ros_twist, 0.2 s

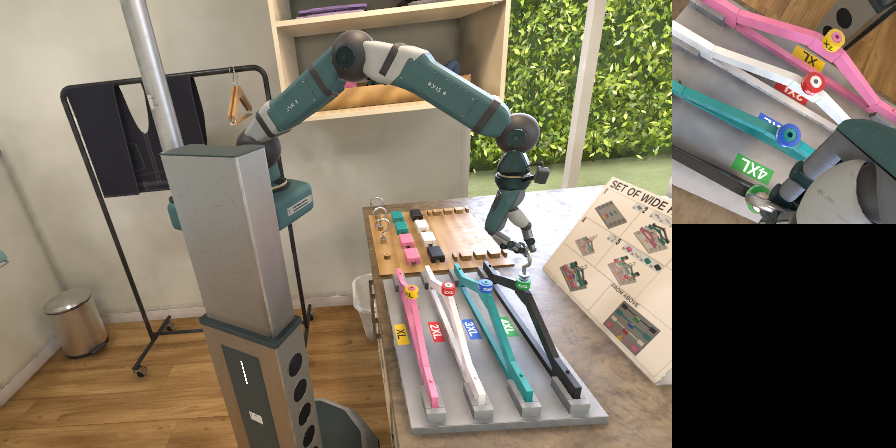R 98 -635 216, 14 -58 -80, -19 78 -60, 0, tips 15 39 125, 21 50 126, 4 48 125. Base. Camera -671 -659 603, 78 48 -39, 48 -87 -10

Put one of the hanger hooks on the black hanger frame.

twist: {linear: {x: 0.011, y: -0.018, z: -0.010}, angular: {x: 0.00, y: 0.00, z: 0.04}}
gripper: {position: 0.000}
thumb: {thumb_x: 0.000, thumb_y: 0.000, thumb_z: 0.000}
index: {index_x: 0.000, index_y: 0.000, index_z: 0.000}
middle: {middle_x: 0.000, middle_y: 0.000, middle_z: 0.000}
cmd_vel: {linear: {x: 0.000, y: 0.000}, angular: {z: 0.00}}
